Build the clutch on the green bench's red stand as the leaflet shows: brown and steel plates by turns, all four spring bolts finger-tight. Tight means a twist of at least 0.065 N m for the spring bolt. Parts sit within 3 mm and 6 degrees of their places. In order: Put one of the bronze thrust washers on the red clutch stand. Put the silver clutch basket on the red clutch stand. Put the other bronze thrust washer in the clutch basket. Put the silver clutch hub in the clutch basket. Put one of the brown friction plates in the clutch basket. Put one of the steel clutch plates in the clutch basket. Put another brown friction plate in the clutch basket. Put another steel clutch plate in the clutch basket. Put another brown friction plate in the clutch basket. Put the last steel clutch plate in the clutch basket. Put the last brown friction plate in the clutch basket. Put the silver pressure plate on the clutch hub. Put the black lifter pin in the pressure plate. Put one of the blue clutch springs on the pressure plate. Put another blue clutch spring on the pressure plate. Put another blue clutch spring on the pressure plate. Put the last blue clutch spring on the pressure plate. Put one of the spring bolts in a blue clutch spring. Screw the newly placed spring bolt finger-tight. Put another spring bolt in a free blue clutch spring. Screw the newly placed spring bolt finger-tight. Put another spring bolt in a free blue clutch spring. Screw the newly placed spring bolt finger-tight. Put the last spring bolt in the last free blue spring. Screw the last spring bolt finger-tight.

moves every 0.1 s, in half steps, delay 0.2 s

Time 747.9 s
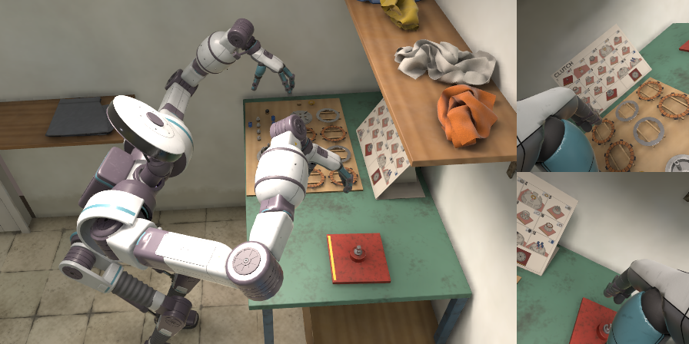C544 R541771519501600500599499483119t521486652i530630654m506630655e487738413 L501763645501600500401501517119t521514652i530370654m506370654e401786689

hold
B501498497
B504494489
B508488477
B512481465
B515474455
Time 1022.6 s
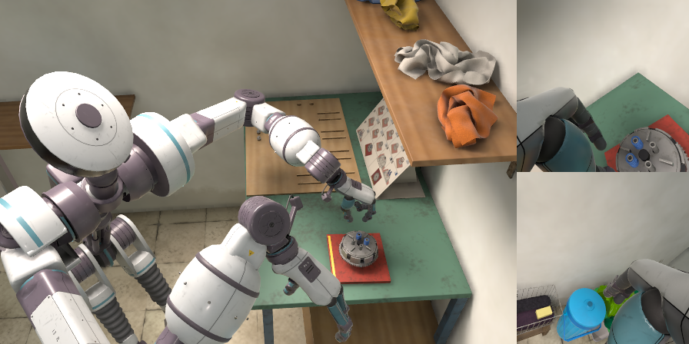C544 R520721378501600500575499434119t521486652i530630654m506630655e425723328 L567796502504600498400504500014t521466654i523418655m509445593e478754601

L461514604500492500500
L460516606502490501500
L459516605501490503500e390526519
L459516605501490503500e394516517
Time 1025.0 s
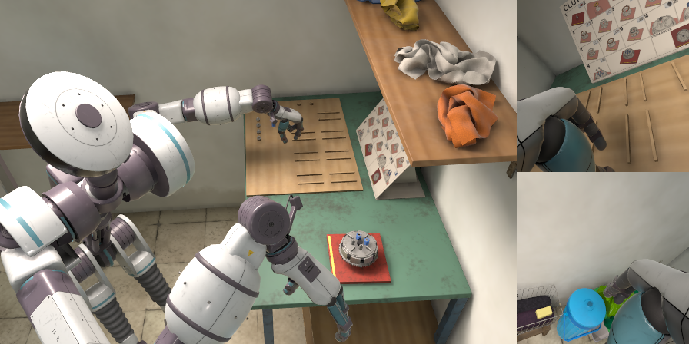C544 R520721378501600500575499434119t521486652i530630654m506630655e425723328 L519814629501600499410501456014t521466654i523418655m509445593e381766604

L459514603502490501500
L460514601502492501500
L463512596502494501500
L465512588502494501500
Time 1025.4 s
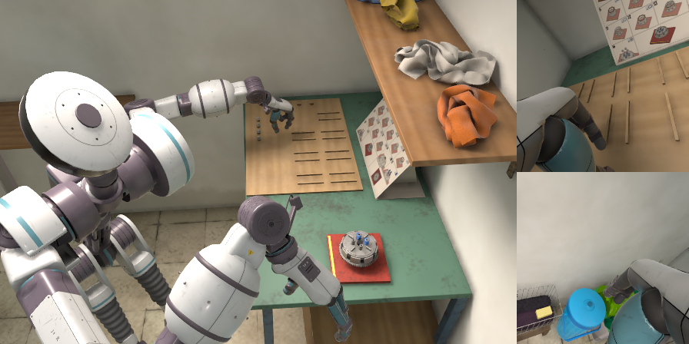C544 R520721378501600500575499434119t521486652i530630654m506630655e425723328 L511816650501600499413500450014t521466654i523418655m509445593e378763605

L472510575
L475510566
L480506551
L483506541
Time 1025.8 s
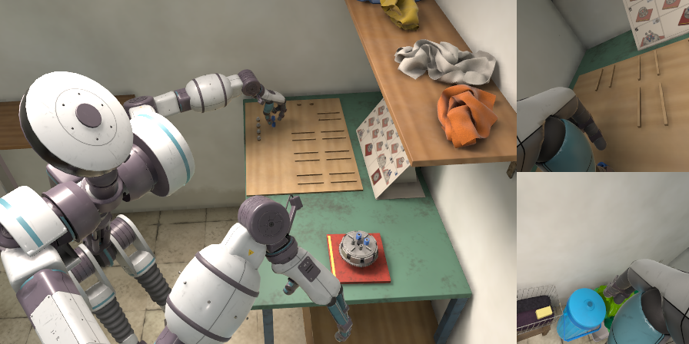C544 R520721378501600500575499434119t521486652i530630654m506630655e425723328 L504819668500600499415500447014t521466654i523418655m509445593e378760606

L490504528
L494502520
L498500508
hold
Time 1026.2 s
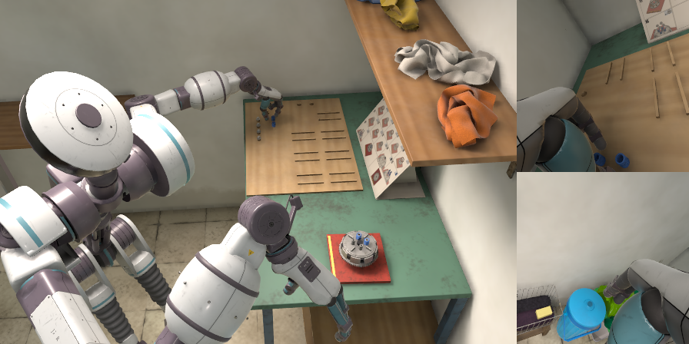C544 R520721378501600500575499434119t521486652i530630654m506630655e425723328 L501820675500600500415500447014t521466654i523418655m509445593e379760606

hold
L500500500
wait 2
L503504495
L508508489498500499500
L511514483
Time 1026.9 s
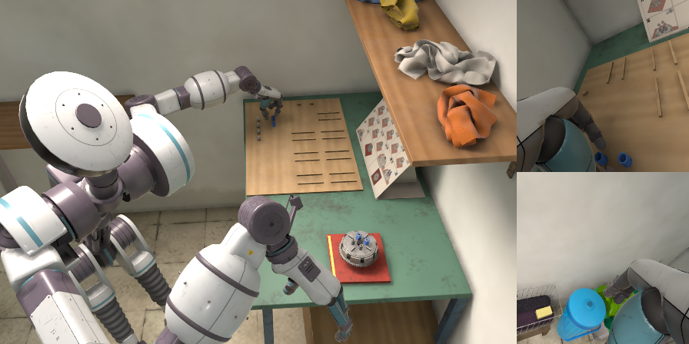C544 R520721378501600500575499434119t521486652i530630654m506630655e425723328 L501820676500600500415500447014t521466654i523418655m509445593e379760607

L511520483499500497500
L507522486
L505520491
L502516496
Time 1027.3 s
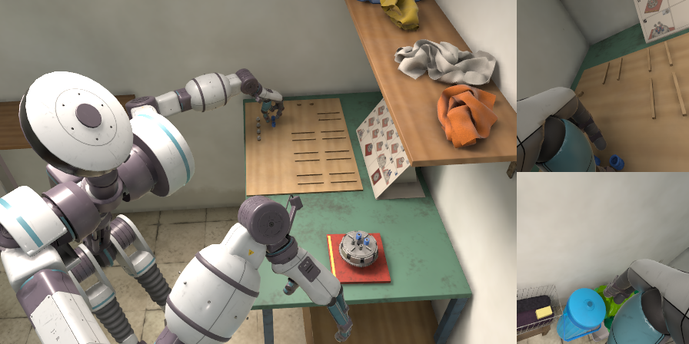C544 R520721378501600500575499434119t521486652i530630654m506630655e425723328 L503823673501600499415501447014t521466654i523418655m509445593e380762606

L501514498
L500510500
L500506500
hold
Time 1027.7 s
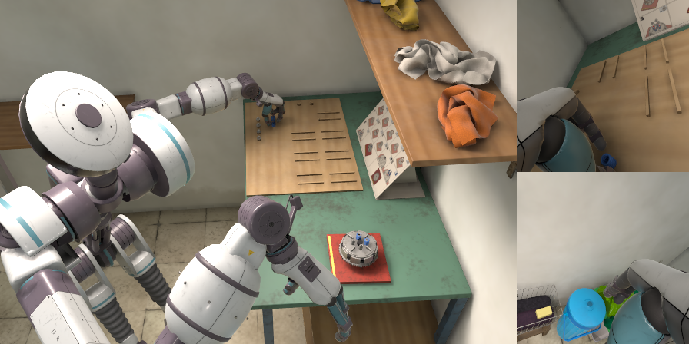C544 R520721378501600500575499434119t521486652i530630654m506630655e425723328 L504826672502600499415501447014t521466654i523418655m509445593e380764605

hold
Lt500495500i500502500
Lt500494500i500506501
Lt500494500i501509501
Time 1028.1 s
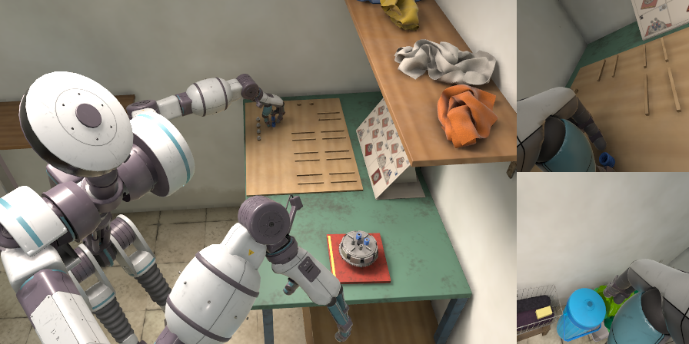C544 R520721378501600500575499434119t521486652i530630654m506630655e425723328 L504827672502600499415501447014t521466654i523418655m509445593e380764605

Lt500494500i500505500
Lt500495500i501505500
Lt501498499i501505499
Lt501495498i502509498m500501497
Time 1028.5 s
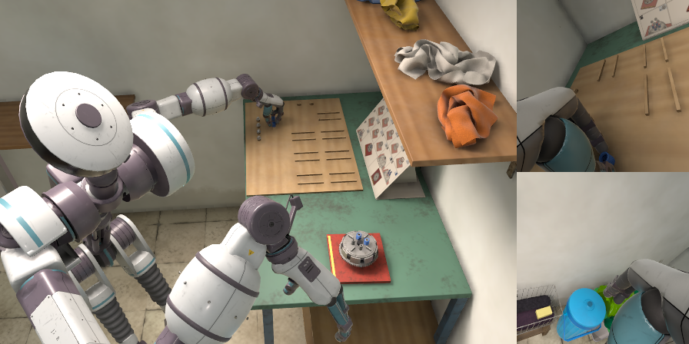C544 R520721378501600500575499434119t521486652i530630654m506630655e425723328 L504827672502600499415501447004t521459654i524425656m509445593e380764605

Lt501492497i502512496m500501496
Li501510497
Lt501491497m500500496
Lm500500496
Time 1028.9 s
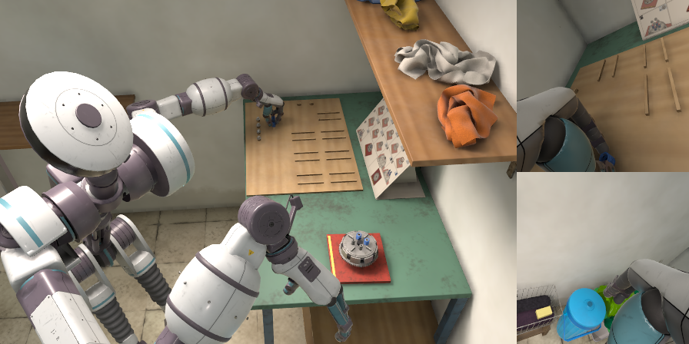C544 R520721378501600500575499434119t521486652i530630654m506630655e425723328 L504827672502600499415501447002t522459653i525428655m509446590e380764605

L500496500m500500496
L500488500m500500496
L500478500
L500466500m500500496
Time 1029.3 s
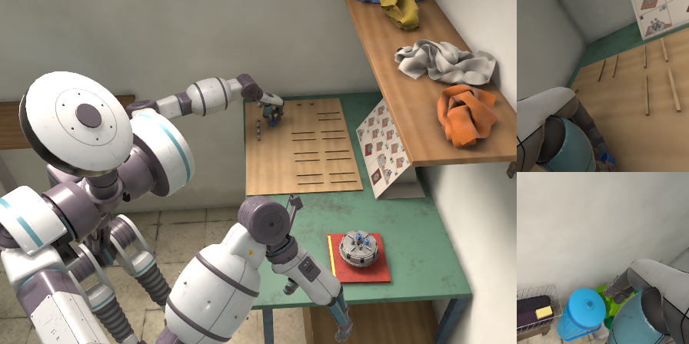C544 R520721378501600500575499434119t521486652i530630654m506630655e425723328 L504827672502600499415501447001t522458653i524427655m509446585e380764605

L500448500
L500450500m500500497
L500472500m500499497
hold
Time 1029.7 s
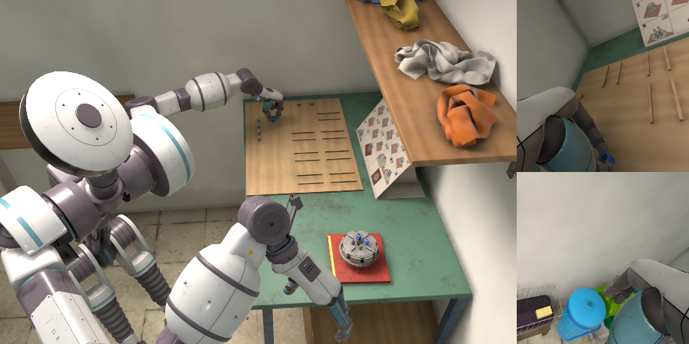C544 R520721378501600500575499434119t521486652i530630654m506630655e425723328 L504818672502600500415501447001t522458653i524427655m509446581e379761606

hold
hold
hold
L504498488
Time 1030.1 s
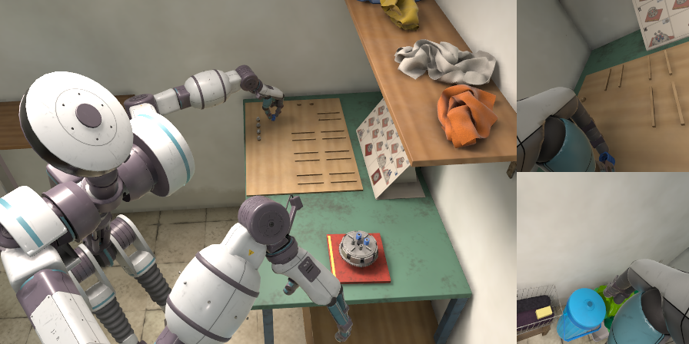C544 R520721378501600500575499434119t521486652i530630654m506630655e425723328 L504817672502600499415501447002t522458653i524427655m509445579e379759607

L509496475
L515494458
L522494441499502502500
L529492423499504502500
L535490408499506502500
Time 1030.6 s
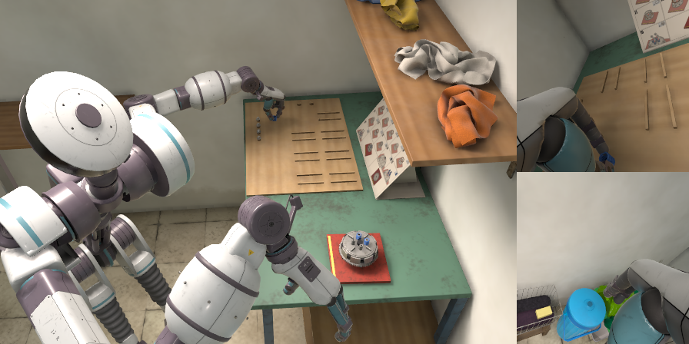C544 R520721378501600500575499434119t521486652i530630654m506630655e425723328 L505816668502600500415501447002t522458653i524427655m509445579e378759606

L537488400499508502500
L539488396498508504500
L539488396496508503500
L540488394496510503500
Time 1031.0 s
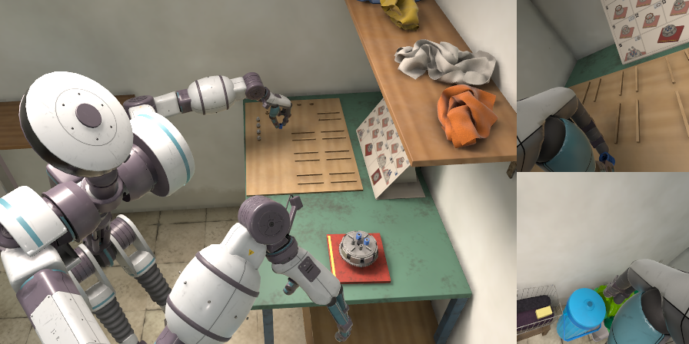C544 R520721378501600500575499434119t521486652i530630654m506630655e425723328 L512814650500600499413500451002t522458653i524427655m509445579e378760606

L540488394498510504500
L540488394498510504500
L539490396498510504500
L539488396498512504500
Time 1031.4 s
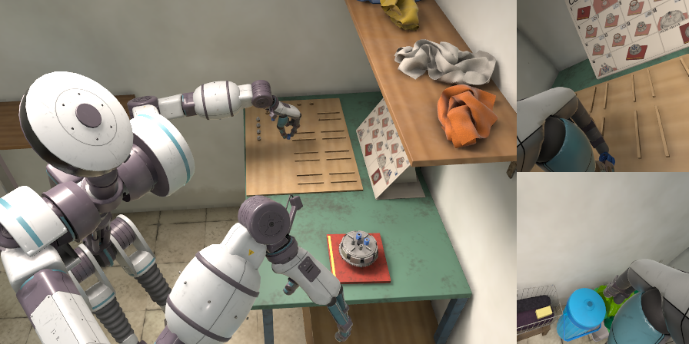C544 R520721378501600500575499434119t521486652i530630654m506630655e425723328 L520811625498600499410497457002t522458653i524427655m509445579e383761607

L539488396497512505500
L539488396495512504500
L541488397496512503500
L540488394498512504500
